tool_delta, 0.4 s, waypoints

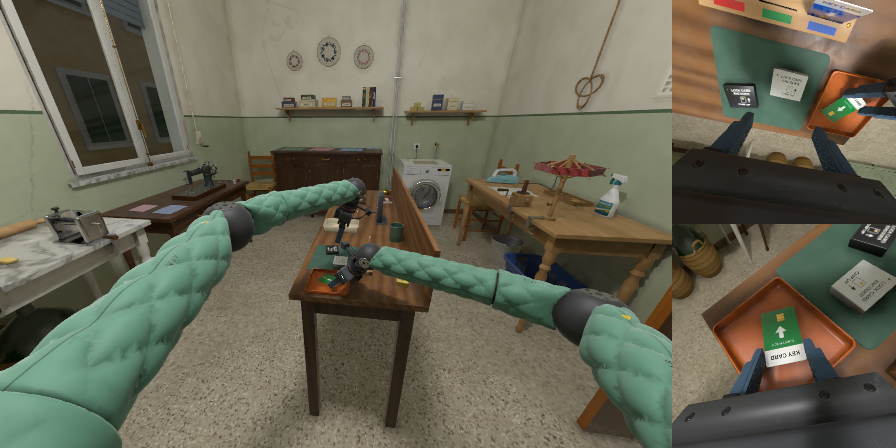R 1 559 739, -52 76 40, 61 0 79, 53. L 14 443 892, -26 96 4, -15 0 -99, 82. Camera 1382, 0 40 92, 100 0 0

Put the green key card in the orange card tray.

R500500500500500500511 L500500500
